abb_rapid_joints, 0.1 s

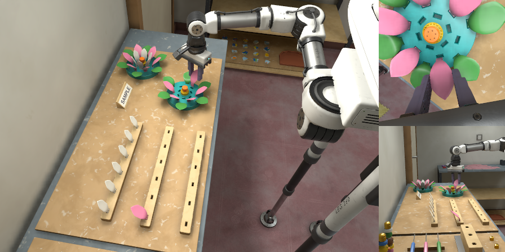R joints 90 104 -93 102 103 -86 132, 625 -315 885, -4 -1 -100, 86 -51 -3, 33. Torso joints 572. Base. Camera 534 580 1652, 7 -63 -77, -99 -16 4
MoveAbsJ [90.1,104.4,-93.3,102.4,103.4,-86.0,131.7], vmax, fine, tool0;
g_MoveTo 33.1;
Set_torso [571.7];
Set_base [0.0,0.0,0.0];

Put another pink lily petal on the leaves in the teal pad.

MoveAbsJ [90.5,104.2,-93.7,103.0,103.1,-84.8,131.0], vmax, fine, tool0;
g_MoveTo 29.5;
Set_torso [573.3];
